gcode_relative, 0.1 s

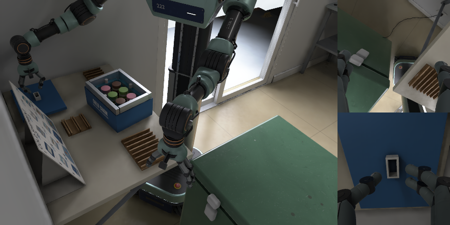R 418 -612 945, 0 0 -100, 86 -51 0, 37, tips 0 -28 146, 12 26 147, -12 26 147. L 656 237 1087, 0 0 -100, 0 -100 0, 126, tips 0 75 145, 12 -74 147, -12 -74 147. Base. Camera 1160 418 1806, -70 -28 -66, -43 90 7

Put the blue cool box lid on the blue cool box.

T1 G91 G1 X-0.5 Y-0.3 Z-4.3 A0.0 B0.0 C0.0 S37.3
